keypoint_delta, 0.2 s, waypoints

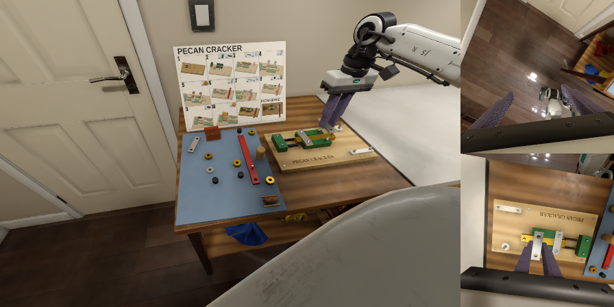R 326 344 475, -1 100 0, -98 -1 -18, 23. L -441 248 -12, 0 100 1, 66 0 76, 128. Base. Head -29 46. Camera 439, 0 72 70, 100 0 0

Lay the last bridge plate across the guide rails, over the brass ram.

R505514500489500498515500502 L500500499 B500500500 E502500
